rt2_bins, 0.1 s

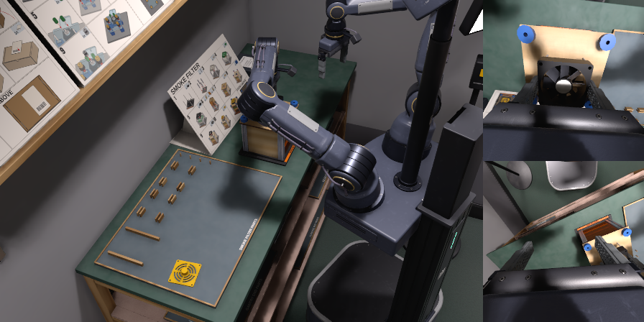R 362 -106 328, 0 0 -100, 0 100 0, 110. L 508 65 209, 0 0 -100, -34 94 0, 81. Base. Camera -480 1140 1345, 53 -49 -70, -72 -69 -7

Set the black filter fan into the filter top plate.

0 128 128 128 128 128 128 0 128 127 127 128 128 128 90 128 128 128
